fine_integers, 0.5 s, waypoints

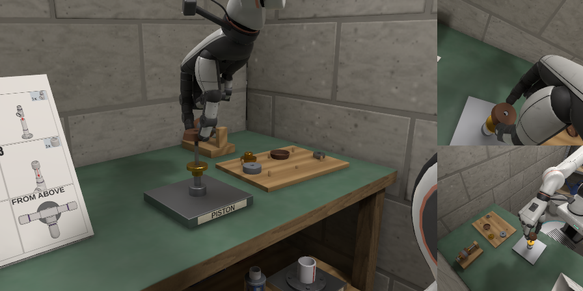R 605 78 920, -2 14 -99, 99 14 0, 24, tips 21 34 176, 22 97 178, 9 64 89, -14 60 79, -31 59 72. Base. Camera -91 280 1095, 90 -32 -28, -34 -94 -1
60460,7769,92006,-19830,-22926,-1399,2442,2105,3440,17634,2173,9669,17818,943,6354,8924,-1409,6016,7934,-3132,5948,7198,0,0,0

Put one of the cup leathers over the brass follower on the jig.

60477,7669,90889,-19842,-22935,-1415,887,2117,3986,17574,2198,9054,17657,945,6362,8924,-1429,6054,7921,-3048,5893,7192,-33,22,0
